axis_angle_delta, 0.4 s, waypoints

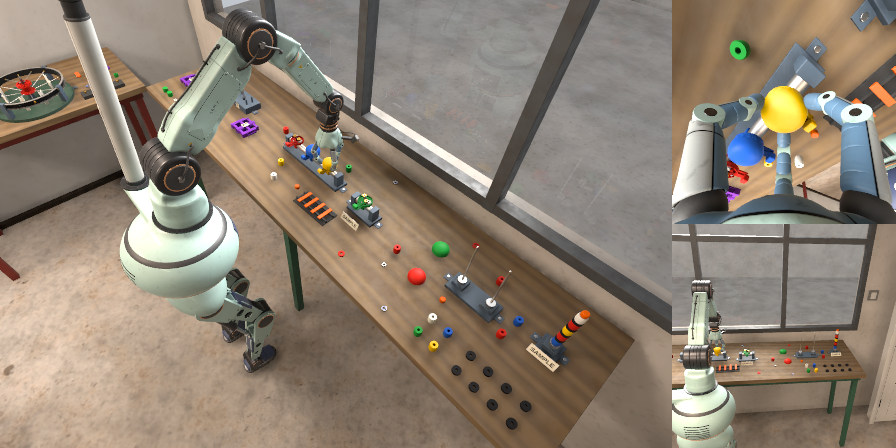R 499 -19 87, 1 0 -100, -99 -13 -1, 50, tips 0 -33 147, 29 17 146, -28 16 146. Base. Camera -192 -851 1021, 42 49 -76, 76 -65 0

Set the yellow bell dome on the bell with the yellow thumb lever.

position: 0.0 -0.2 0.8; rotation: 0.01 0.00 1.00 6.8; gripper: 4.8; thumb: 0.0 -0.1 0.0; index: 0.1 0.1 0.0; middle: -0.1 0.1 0.0
base: 0.0 0.0 0.0
